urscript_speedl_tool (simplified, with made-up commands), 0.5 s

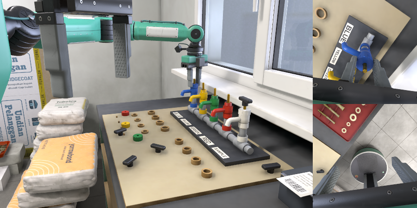R -75 59 327, 0 100 0, -41 0 -91, 110. L 158 242 1130, 0 100 0, 82 0 57, 33. Base. Camera 403, 0 28 96, 100 2 0

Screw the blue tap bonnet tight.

right: speedl(in_tool([0.000, 0.000, 0.000, 0.00, 0.00, 0.00]), a=5)
right: rq_move(0)
left: speedl(in_tool([0.001, 0.001, -0.001, -0.01, 0.00, 1.06]), a=5)
left: rq_move(197)
set_base([0.000, 0.000, 0.000])
